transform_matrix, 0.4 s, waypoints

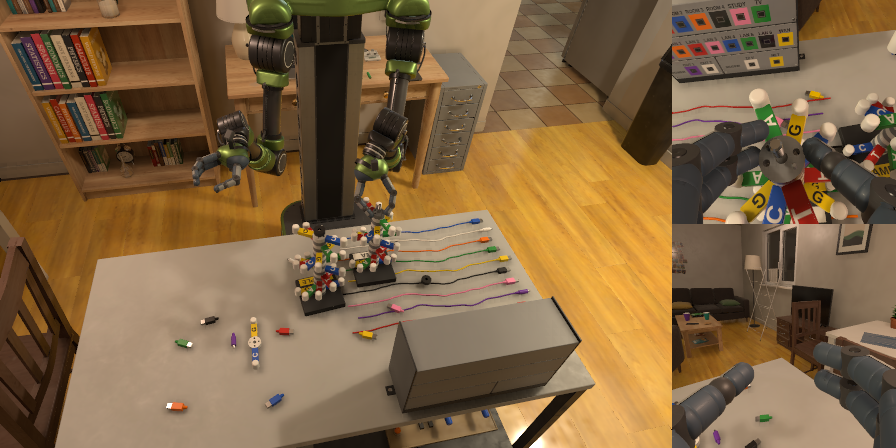R 570 -437 1096, 81 -58 -2, -57 -81 13, 44, tips 0 -31 145, 12 30 146, -12 30 147. L 662 -7 1012, 75 4 -66, -10 -98 -17, 26, tips 0 22 145, 12 -20 146, -12 -23 147. Base. Camera 1475 -298 1837, -68 15 -72, 19 98 2
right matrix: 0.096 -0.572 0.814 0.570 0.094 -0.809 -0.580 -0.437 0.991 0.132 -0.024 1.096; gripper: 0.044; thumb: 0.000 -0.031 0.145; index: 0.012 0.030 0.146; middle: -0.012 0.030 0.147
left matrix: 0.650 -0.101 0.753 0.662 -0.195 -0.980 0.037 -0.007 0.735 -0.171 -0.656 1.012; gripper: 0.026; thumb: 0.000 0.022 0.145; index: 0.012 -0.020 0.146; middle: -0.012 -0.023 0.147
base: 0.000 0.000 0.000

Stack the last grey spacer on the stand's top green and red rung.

right matrix: 0.229 -0.545 0.806 0.637 0.045 -0.822 -0.568 -0.420 0.972 0.166 -0.164 1.042; index: 0.012 0.029 0.146
left matrix: 0.650 -0.101 0.753 0.662 -0.195 -0.980 0.037 -0.006 0.735 -0.171 -0.657 1.017; gripper: 0.029; thumb: 0.000 0.023 0.146; middle: -0.012 -0.023 0.146
